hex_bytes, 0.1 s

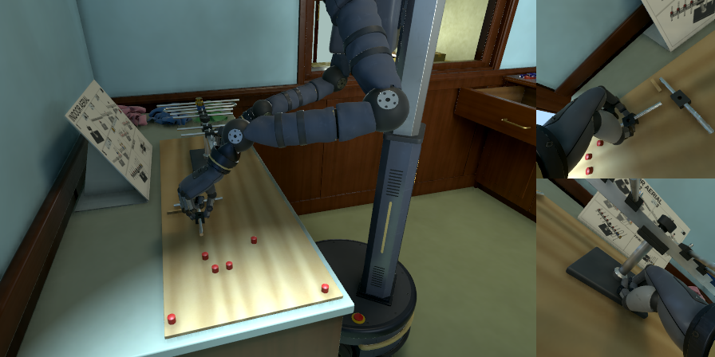R -178 508 1151, -34 93 -11, -90 -36 -25, 0, tips 34 67 99, 20 42 63, 5 40 64, -10 37 58, -22 37 54. L -171 469 716, 0 100 0, 96 0 27, 8, tips 15 -29 124, 16 -61 125, 7 -44 71, -10 -40 63, -21 -39 57. Base. Camera 1298, 0 46 89, 100 1 0

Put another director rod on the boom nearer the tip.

800800800800800800FFF8008008008008008008008008008008008008008008008598177767E77FB8DAFFF800800800800800800800800800800800800800800800800800800
